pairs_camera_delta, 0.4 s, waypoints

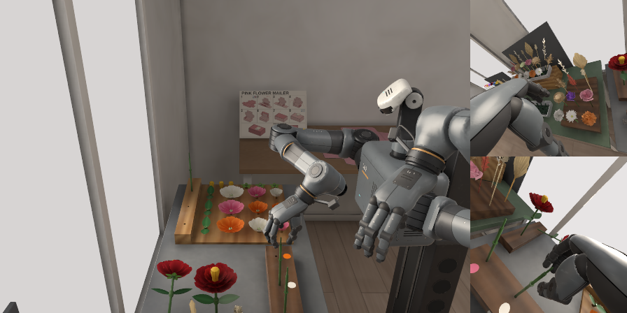R 136 243 1124, -6 92 39, -96 5 -26, 27, tips 17 25 123, 25 68 125, 6 69 124, -13 40 67. L 276 144 727, 0 91 42, 80 -25 55, 96, tips 17 13 122, 29 -106 123, 6 -107 125, -18 -107 121. Base. Camera 910, -1 -91 -42

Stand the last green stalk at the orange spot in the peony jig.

R: position x=-16 y=-59 z=+3 rotation rx=+0.3 ry=+1.1 rz=-0.1 grip=+1 thumb thumb_x=+0 thumb_y=-1 thumb_z=+0 index index_x=+0 index_y=+1 index_z=+0 middle middle_x=+0 middle_y=+0 middle_z=+0 ring ring_x=+0 ring_y=+0 ring_z=+0 | L: position x=+0 y=+0 z=+0 | base forward=+0 left=+0 turn_left=+0.0
